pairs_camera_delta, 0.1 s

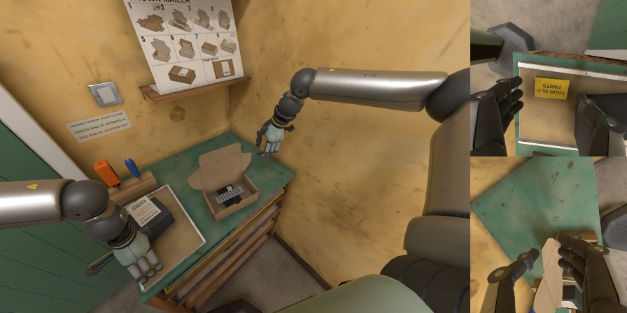R 113 -36 677, -27 57 78, 37 81 -46, 30, tips 0 -25 145, 23 23 147, 0 23 147, -23 22 147. L -282 324 498, 2 77 63, -69 -45 57, 85, tips 0 52 145, 23 -50 147, 0 -50 147, -23 -50 147. Base. Head -16 41. Camera 1467, 0 -75 -66

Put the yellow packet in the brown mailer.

R: position x=+0 y=+0 z=+0 grip=+1 thumb thumb_x=+0 thumb_y=+0 thumb_z=+0 index index_x=+0 index_y=+0 index_z=+0 middle middle_x=+0 middle_y=+0 middle_z=+0 ring ring_x=+0 ring_y=+0 ring_z=+0 | L: position x=-1 y=+3 z=+5 rotation rx=+0.0 ry=+0.0 rz=+0.1 grip=+3 thumb thumb_x=+0 thumb_y=+2 thumb_z=-1 index index_x=+0 index_y=-1 index_z=+0 middle middle_x=+0 middle_y=-1 middle_z=+0 ring ring_x=+0 ring_y=-1 ring_z=+0 | base forward=+0 left=+0 turn_left=+0.0
